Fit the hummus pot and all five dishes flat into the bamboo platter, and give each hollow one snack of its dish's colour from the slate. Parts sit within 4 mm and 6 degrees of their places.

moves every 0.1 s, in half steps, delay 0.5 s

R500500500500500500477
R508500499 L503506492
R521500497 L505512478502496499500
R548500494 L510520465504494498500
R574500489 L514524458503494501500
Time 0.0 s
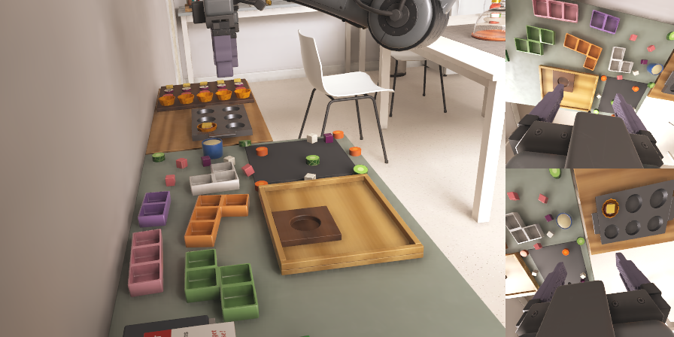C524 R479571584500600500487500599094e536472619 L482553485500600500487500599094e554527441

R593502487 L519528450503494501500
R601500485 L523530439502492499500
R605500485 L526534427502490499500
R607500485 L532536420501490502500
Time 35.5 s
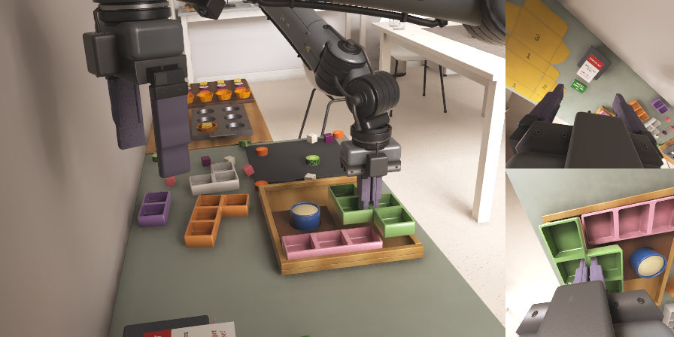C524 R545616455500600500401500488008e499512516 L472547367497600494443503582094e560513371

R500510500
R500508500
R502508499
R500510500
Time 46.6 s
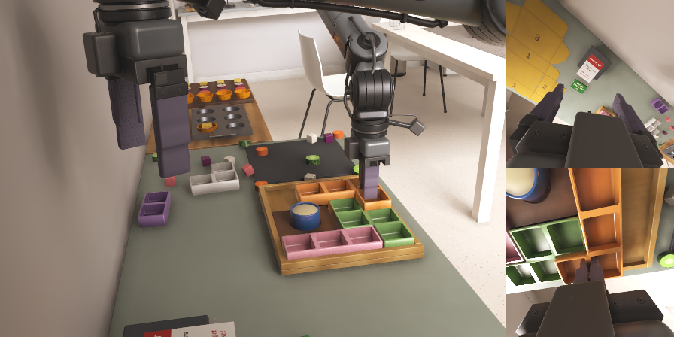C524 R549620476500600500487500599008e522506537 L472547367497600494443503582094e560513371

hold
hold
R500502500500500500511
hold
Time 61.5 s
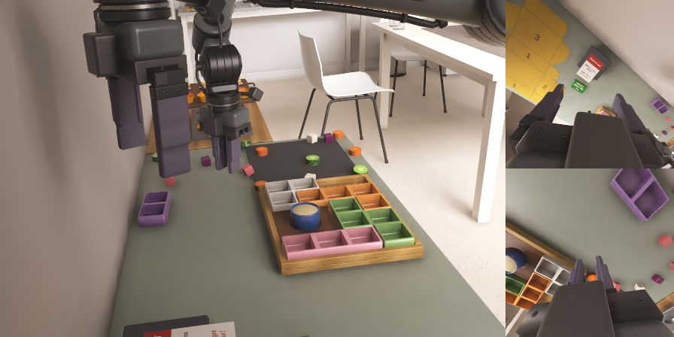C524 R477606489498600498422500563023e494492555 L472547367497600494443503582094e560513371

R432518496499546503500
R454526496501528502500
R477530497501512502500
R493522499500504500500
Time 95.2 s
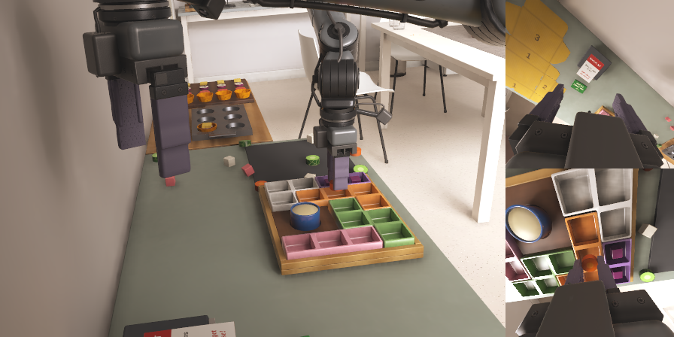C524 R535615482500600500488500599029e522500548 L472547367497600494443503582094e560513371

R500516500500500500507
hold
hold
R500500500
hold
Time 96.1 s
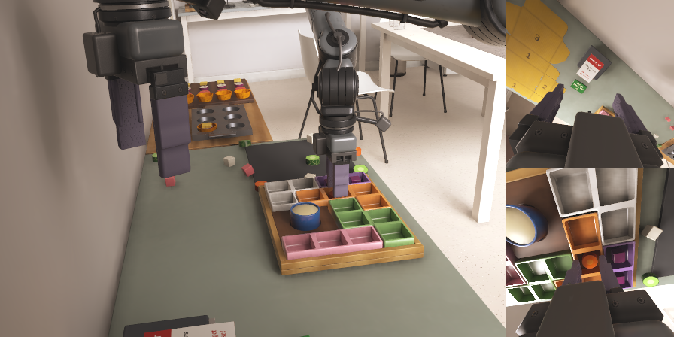C524 R535618482500600500488500599036e522501546 L472547367497600494443503582094e560513371

R504458523
R507450539
R511460563e483460554
R512474580e480456553
R514488595e485454550
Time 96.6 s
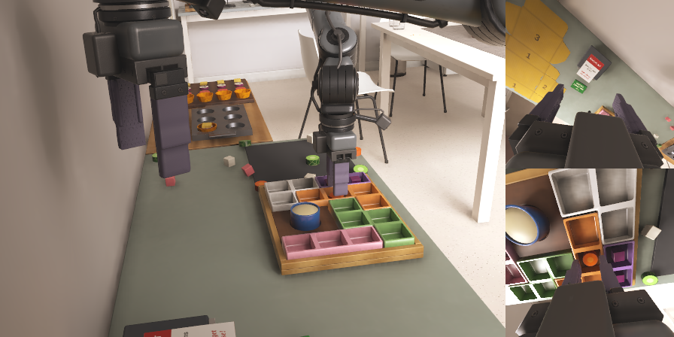C524 R535616482500600500488500599036e522501546 L472547367497600494443503582094e560513371

R516496598e487454545
R517498600e488456541
R515500601e488458536
R516502603e487462530
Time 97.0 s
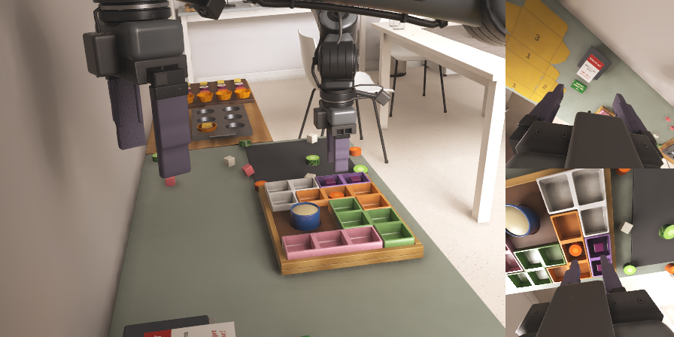C524 R537607493500600500488500599040e520494556 L472547367497600494443503582094e560513371

R517500602
R517500600
R517500600
R516500603
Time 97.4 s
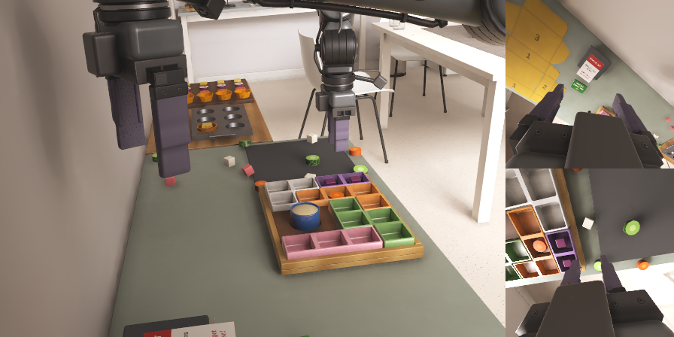C524 R540606517500600500487500599040e516481568 L472547367497600494443503582094e560513371

R515500601
R517500600
R517500600
R515502596
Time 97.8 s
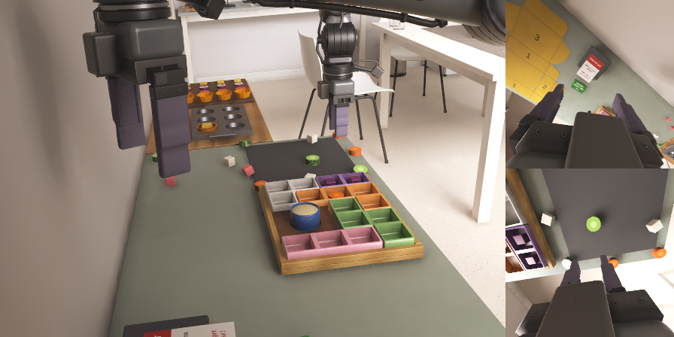C524 R544606540500600500488500599040e514474573 L472547367497600494443503582094e560513371

R514504590
R513510578e511510495
R512516565
R505526540
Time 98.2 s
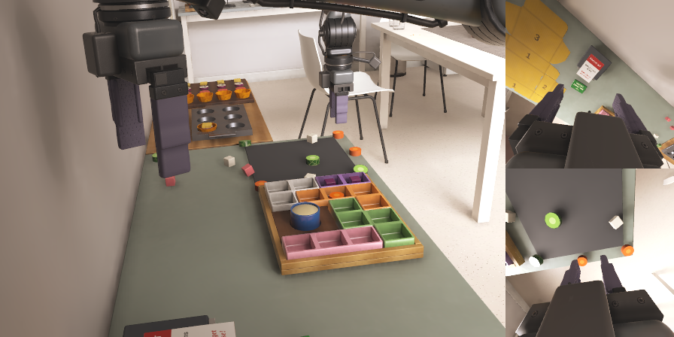C524 R547606560500600500488500599040e514470575 L472547367497600494443503582094e560513371

R503530516
R501524502
R500512500
hold
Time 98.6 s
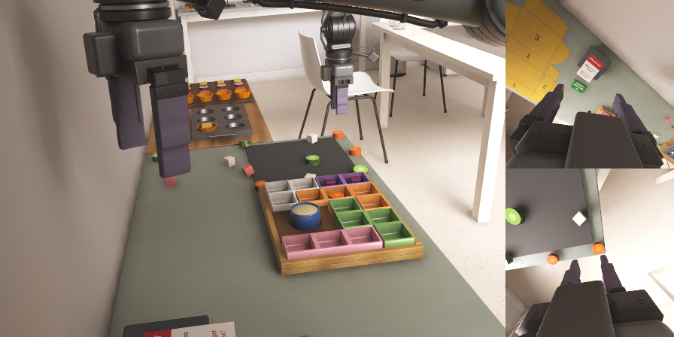C524 R550608579500600500487500599040e516470575 L472547367497600494443503582094e560513371

hold
R500500500
hold
R500502500
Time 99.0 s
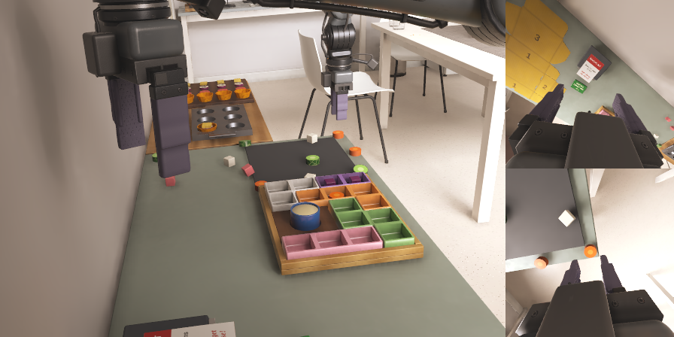C524 R551613583500600500488500599040e520475572 L472547367497600494443503582094e560513371

R500512500
R500526500
R499542498
R498548501500500500497
R500542500
R500532500
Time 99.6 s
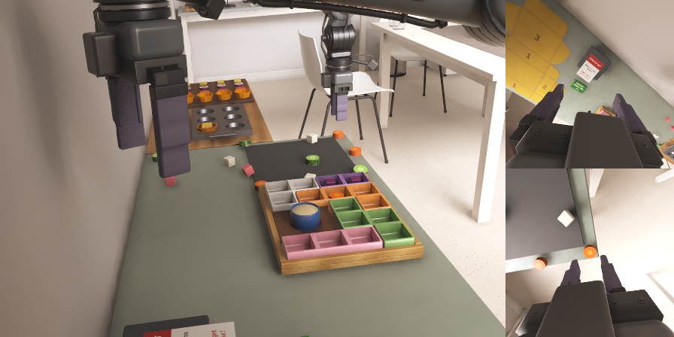C524 R551614583500600500487500599040e521475572 L472547367497600494443503582094e560513371

R500516500
R500504500502500499497
R501500502
R500500500500500500497
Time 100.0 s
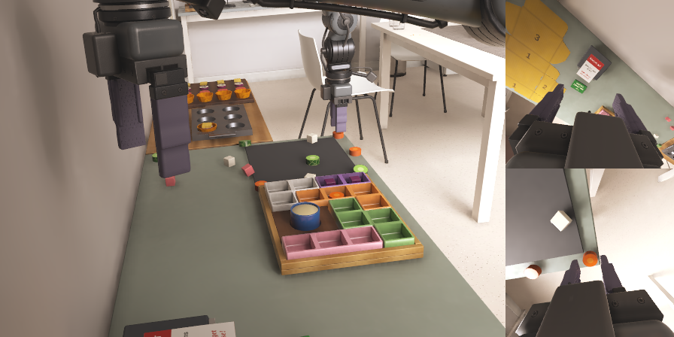C524 R550624583500600499487501599039e526485564 L472547367497600494443503582094e560513371

hold
R500500500500500500497
R500500500
hold
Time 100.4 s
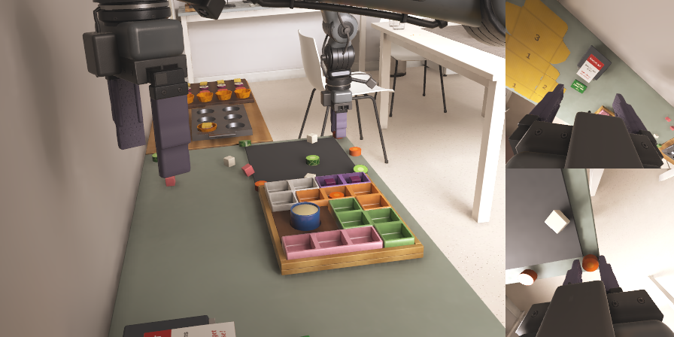C524 R550626583500600500487500599034e527487561 L472547367497600494443503582094e560513371

R500492500
R500482500
R500464500
R498444496
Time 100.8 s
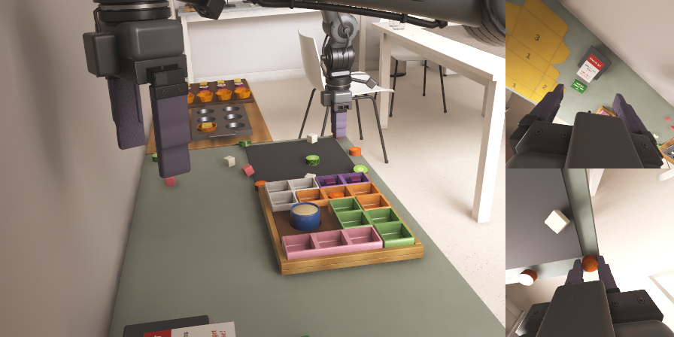C524 R550626583500600500487500599029e527487561 L472547367497600494443503582094e560513371

R499436483e461442546
R499438463e460448538
R499452439
R500466421
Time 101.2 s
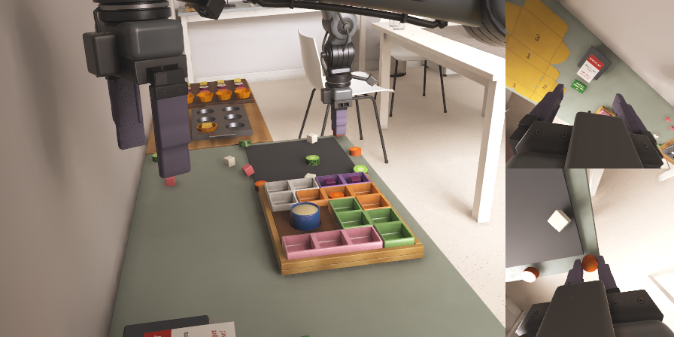C524 R550622582500600500488500599029e525483566 L472547367497600494443503582094e560513371

R499482410
R498494404
R498500398
R498500398
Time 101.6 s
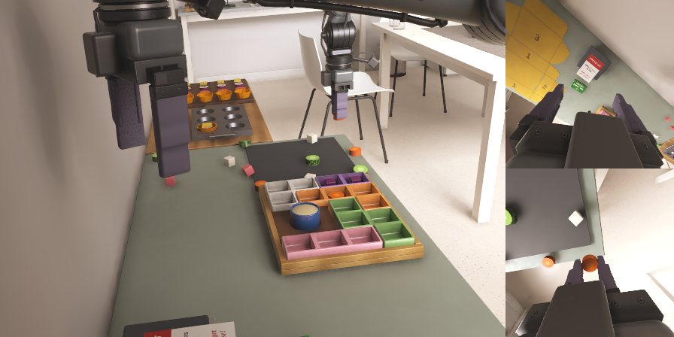C524 R550609575500600500488500599029e517471575 L472547367497600494443503582094e560513371

R499500400e506526484
R497502401e507530481
R498502398e512532479
R500500399e517534475
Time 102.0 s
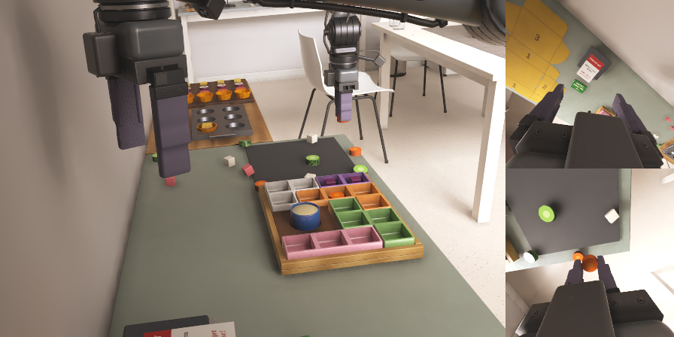C524 R550606557500600500487500599029e516471575 L472547367497600494443503582094e560513371

R499500402e519536469
R497500401e520538467
R497500401e520540462
R499500400e520542458
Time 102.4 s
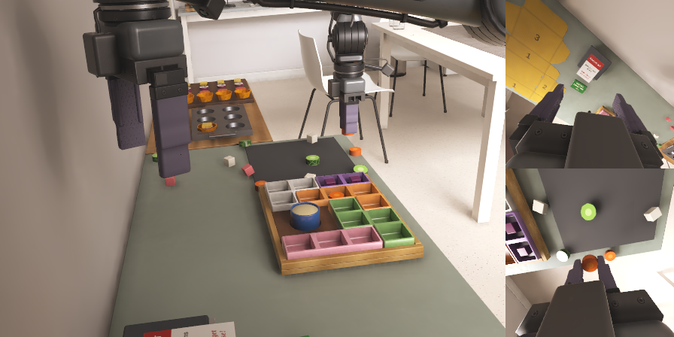C524 R549606534500600500487500599029e517476572 L472547367497600494443503582094e560513371

R500502403e521542455
R497506411e518540452
R498512427
R498522437
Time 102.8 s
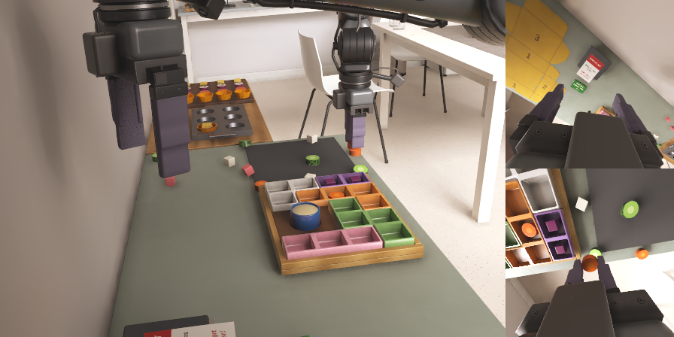C524 R549606512500600500487500599029e521484565 L472547367497600494443503582094e560513371

R500528461
R499532483
R499526498
R502514499
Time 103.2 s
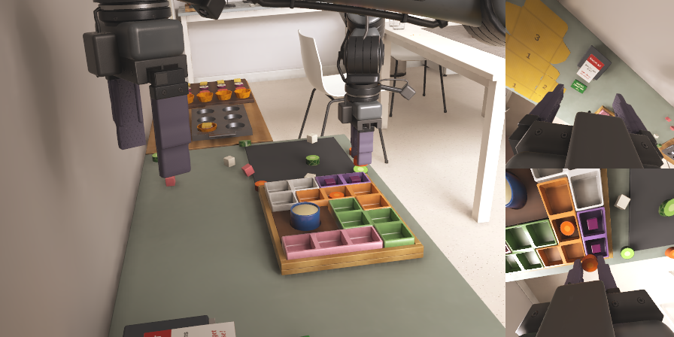C524 R549607491500600500487500599029e526493555 L472547367497600494443503582094e560513371

R500506500
hold
hold
hold
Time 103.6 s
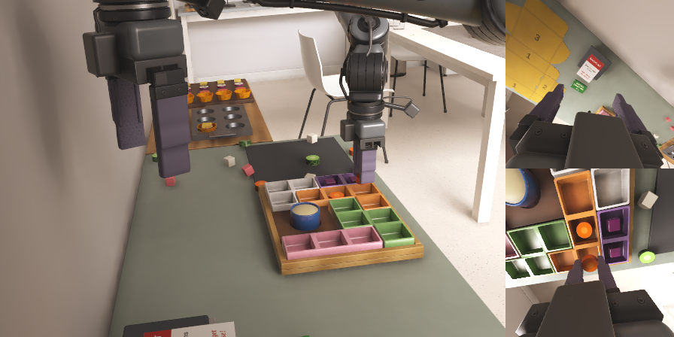C524 R549614484500600500487500599029e529499547 L472547367497600494443503582094e560513371

R500506500
R501514502
R500516500
R502514499500502500507
R501508497
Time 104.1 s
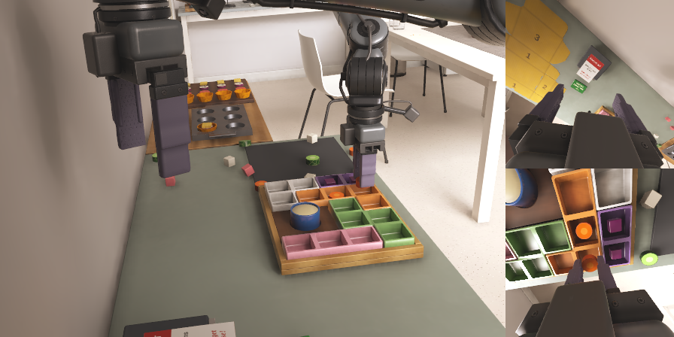C524 R549615484500600500487500599029e529499546 L472547367497600494443503582094e560513371

R500504500
hold
hold
hold
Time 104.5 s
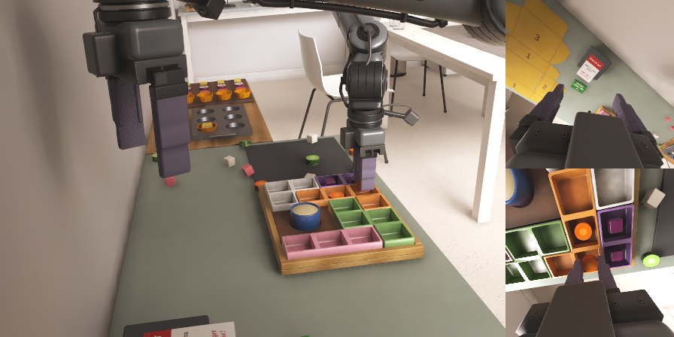C524 R549618484500600500488500599029e530500544 L472547367497600494443503582094e560513371

R500486500
R500472504500498500504
R503458521e486482533
R507452541500500500500e482472548
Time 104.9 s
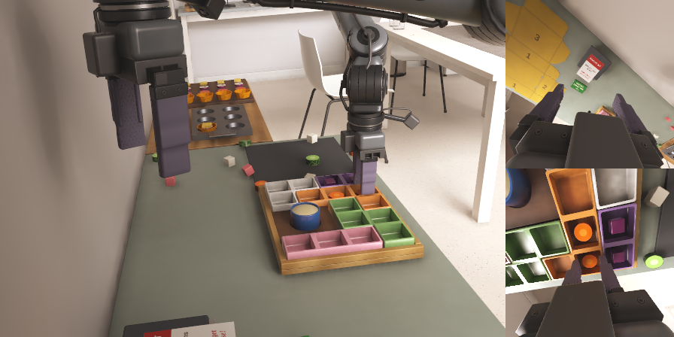C524 R549619484500600500488500599036e530500544 L472547367497600494443503582094e560513371

R509460564e484464553
R510474581e484458553
R511488592e485456550
R511496598e486458546
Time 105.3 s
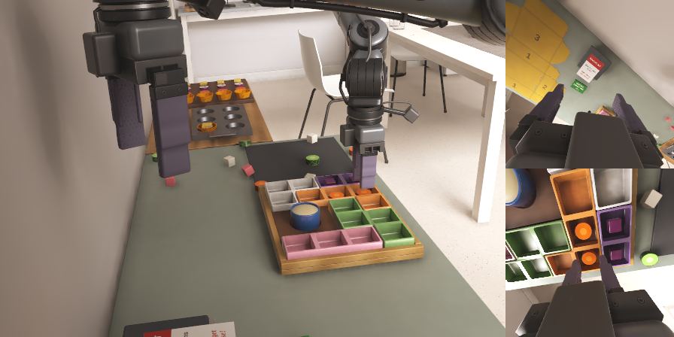C524 R549614484500600500488500599036e530499546 L472547367497600494443503582094e560513371

R513498602e483460541
R511500602
R511500602
R512500600
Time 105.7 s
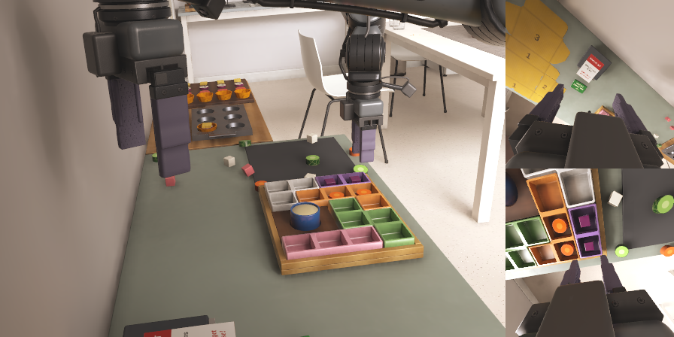C524 R551606500500600500488500599040e526492557 L472547367497600494443503582094e560513371

R513502597
R512506589
R509512579
R508518567
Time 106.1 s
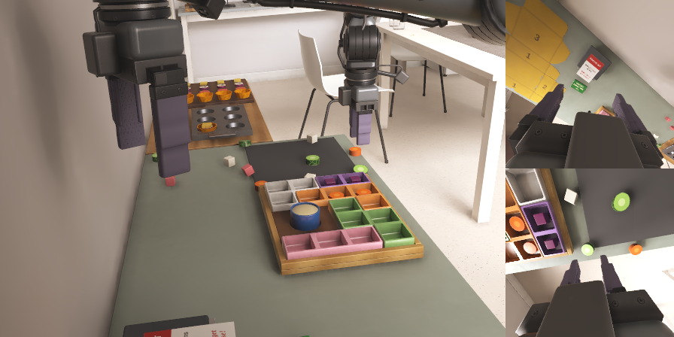C524 R553606522500600500488500599040e522483566 L472547367497600494443503582094e560513371

R505524540
R503530516
R502524504
R500510500e497510493
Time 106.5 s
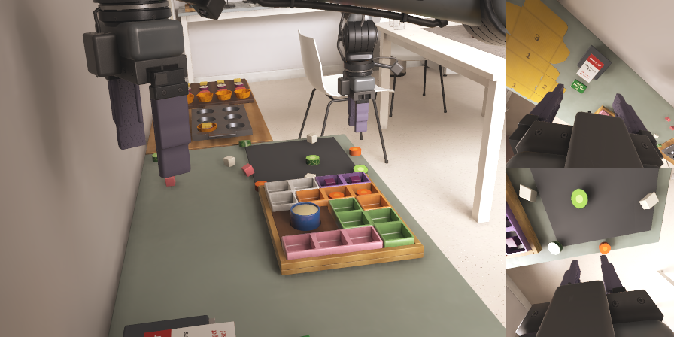C524 R556607543500600500488500599040e521476571 L472547367497600494443503582094e560513371

R498502501
hold
hold
hold
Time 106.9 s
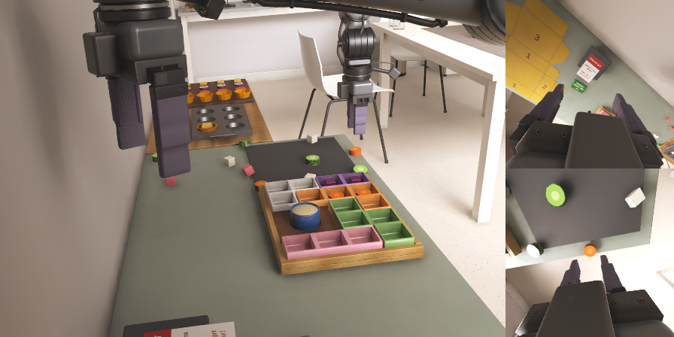C524 R557613551500600500488500599040e522477570 L472547367497600494443503582094e560513371

R500512500
R500526500
R497542499
R497552499500500500497
R498544501
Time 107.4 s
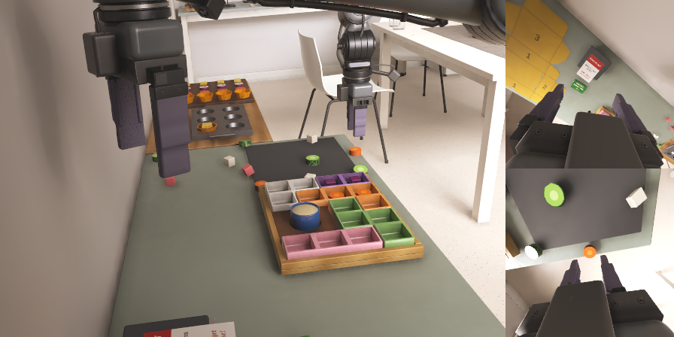C524 R557613551500600500488500599040e522479569 L472547367497600494443503582094e560513371

R500530500
R501514502
R500504500500500500496
R500500500500500500497
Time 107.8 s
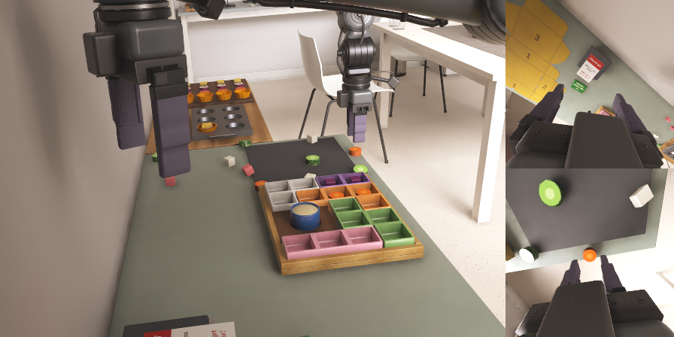C524 R556619551500600500488500599040e524482566 L472547367497600494443503582094e560513371

hold
R500500500500500500497
R500500500
R500500500500500500497
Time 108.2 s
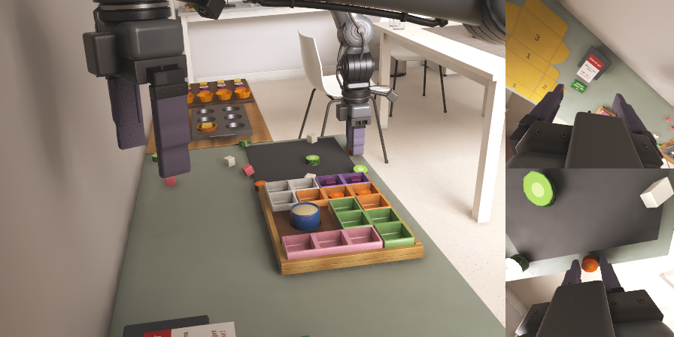C524 R556626551500600500488500599037e527487561 L472547367497600494443503582094e560513371

hold
R502500499500500500497
hold
R500500500
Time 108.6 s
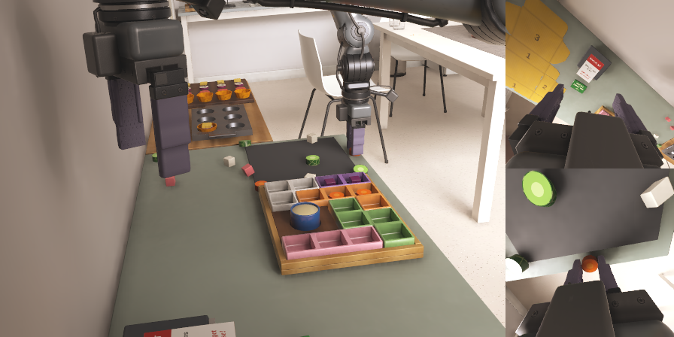C524 R556626551500600500488500599031e527487561 L472547367497600494443503582094e560513371

R500498500
R500488500
R500472500
R499452498
